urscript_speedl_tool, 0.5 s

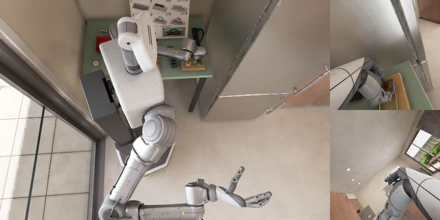R 354 794 24, 79 -14 60, 52 -37 -77, 104, tips 9 -10 133, 25 112 135, 7 113 135, -11 113 131. L 271 1206 846, -1 100 2, -93 0 -37, 18, tips 15 -27 134, 16 -75 136, 7 -47 78, -11 -44 70. Base. Camera 1263, 2 93 36, 100 -2 0

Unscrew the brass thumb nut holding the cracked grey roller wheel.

speedl(in_tool([0.001, -0.002, 0.001, 0.00, 0.00, 0.00]), a=5) # right
rq_move(0) # right
set_thumb([0.000, 0.000, 0.000]) # right
set_index([0.000, 0.000, 0.000]) # right
set_middle([0.000, 0.000, 0.000]) # right
set_ring([0.000, 0.000, 0.000]) # right
speedl(in_tool([-0.001, 0.001, 0.003, -0.01, 0.00, 2.07]), a=5) # left
rq_move(210) # left
set_thumb([0.000, 0.000, 0.000]) # left
set_index([0.000, 0.000, 0.000]) # left
set_middle([0.000, 0.000, 0.000]) # left
set_ring([0.000, 0.000, 0.000]) # left
set_base([0.000, 0.000, 0.000])
